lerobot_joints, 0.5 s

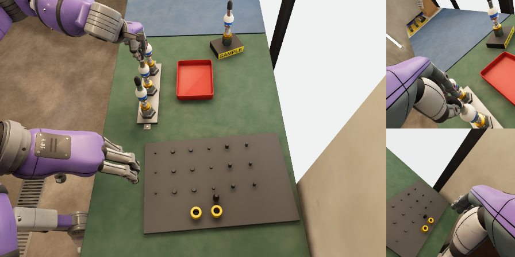R joints 134 30 -66 118 -97 110 -96, 417 -46 381, 0 0 -100, 100 0 0, 96, tips 15 -12 123, 21 106 124, 4 106 125, -13 107 122. L joints 130 69 -102 109 60 -101 105, 489 405 196, 0 0 -100, -35 -94 0, 9, tips 16 -34 124, 25 -59 126, 6 -58 124, -10 -43 56. Torso joints 443. Base. Camera 558 -250 806, 6 51 -86, 98 -18 -4
{"right_j1.pos": 134.2, "right_j2.pos": 30.4, "right_j3.pos": -65.6, "right_j4.pos": 118.4, "right_j5.pos": -96.7, "right_j6.pos": 110.2, "right_j7.pos": -96.5, "right_grip.pos": 100, "right_thumb_x.pos": 14.9, "right_thumb_y.pos": -12.0, "right_thumb_z.pos": 123.1, "right_index_x.pos": 21.1, "right_index_y.pos": 105.6, "right_index_z.pos": 124.2, "right_middle_x.pos": 4.0, "right_middle_y.pos": 106.3, "right_middle_z.pos": 125.3, "right_ring_x.pos": -12.5, "right_ring_y.pos": 106.7, "right_ring_z.pos": 121.6, "left_j1.pos": 129.7, "left_j2.pos": 68.8, "left_j3.pos": -102.0, "left_j4.pos": 108.9, "left_j5.pos": 60.1, "left_j6.pos": -101.3, "left_j7.pos": 105.3, "left_grip.pos": 9, "left_thumb_x.pos": 15.7, "left_thumb_y.pos": -34.3, "left_thumb_z.pos": 124.2, "left_index_x.pos": 24.7, "left_index_y.pos": -58.7, "left_index_z.pos": 125.8, "left_middle_x.pos": 5.8, "left_middle_y.pos": -57.7, "left_middle_z.pos": 124.5, "left_ring_x.pos": -10.0, "left_ring_y.pos": -43.1, "left_ring_z.pos": 55.9, "t1.pos": 442.7, "forward.pos": 0.0, "left.pos": 0.0, "turn_left.pos": 0.0}

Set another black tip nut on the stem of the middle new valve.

{"right_j1.pos": 134.2, "right_j2.pos": 30.4, "right_j3.pos": -65.6, "right_j4.pos": 118.4, "right_j5.pos": -96.7, "right_j6.pos": 110.3, "right_j7.pos": -96.5, "right_grip.pos": 100, "right_thumb_x.pos": 14.9, "right_thumb_y.pos": -12.0, "right_thumb_z.pos": 123.1, "right_index_x.pos": 21.1, "right_index_y.pos": 105.6, "right_index_z.pos": 124.3, "right_middle_x.pos": 3.9, "right_middle_y.pos": 106.3, "right_middle_z.pos": 125.3, "right_ring_x.pos": -12.6, "right_ring_y.pos": 106.7, "right_ring_z.pos": 121.6, "left_j1.pos": 129.1, "left_j2.pos": 69.4, "left_j3.pos": -102.1, "left_j4.pos": 109.8, "left_j5.pos": 59.4, "left_j6.pos": -100.2, "left_j7.pos": 104.5, "left_grip.pos": 0, "left_thumb_x.pos": 17.9, "left_thumb_y.pos": -46.3, "left_thumb_z.pos": 120.3, "left_index_x.pos": 22.6, "left_index_y.pos": -49.8, "left_index_z.pos": 122.8, "left_middle_x.pos": 6.5, "left_middle_y.pos": -54.6, "left_middle_z.pos": 123.4, "left_ring_x.pos": -10.0, "left_ring_y.pos": -43.2, "left_ring_z.pos": 55.9, "t1.pos": 442.7, "forward.pos": 0.0, "left.pos": 0.0, "turn_left.pos": 0.0}
